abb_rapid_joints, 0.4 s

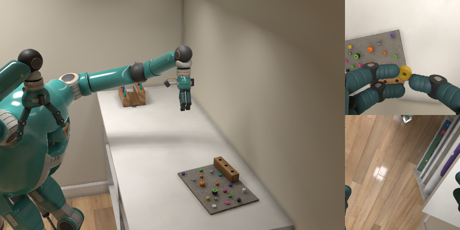R joints 169 100 -91 121 140 -115 4, 279 -284 1166, -1 0 -100, 47 88 0, 126, tips 0 -75 146, 12 74 147, -12 74 147. L joints 115 51 -47 58 -93 111 151, 636 198 1073, 8 -18 -98, -44 88 -19, 6, tips 0 16 129, 12 -11 131, -12 -4 129. Torso joints 395. Base. Camera 1034 -1270 1772, -26 86 -43, 96 29 0
T_ROB_R: MoveAbsJ [169.0,99.9,-90.7,121.5,139.7,-115.3,3.8], vmax, fine, tool0;
T_ROB_R: g_MoveTo 126.1;
T_ROB_R: Set_thumb [0.0,-74.9,145.6];
T_ROB_R: Set_index [11.5,73.6,146.7];
T_ROB_R: Set_middle [-11.5,73.6,146.7];
T_ROB_L: MoveAbsJ [115.4,51.5,-46.5,57.8,-92.9,110.6,150.8], vmax, fine, tool0;
T_ROB_L: g_MoveTo 6.2;
T_ROB_L: Set_thumb [0.0,15.6,129.1];
T_ROB_L: Set_index [11.5,-11.4,131.5];
T_ROB_L: Set_middle [-11.5,-4.1,128.8];
Set_torso [395.1];
Set_base [0.0,0.0,0.0];

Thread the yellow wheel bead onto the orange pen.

T_ROB_R: MoveAbsJ [169.0,99.9,-90.6,121.4,139.7,-115.4,3.9], vmax, fine, tool0;
T_ROB_L: MoveAbsJ [115.0,74.1,-58.0,79.4,-74.8,104.5,151.5], vmax, fine, tool0;
T_ROB_L: g_MoveTo 0.0;
T_ROB_L: Set_thumb [0.0,12.5,127.4];
T_ROB_L: Set_index [11.5,-6.5,129.0];
T_ROB_L: Set_middle [-11.5,-4.3,129.1];
Set_base [0.0,0.1,0.0];
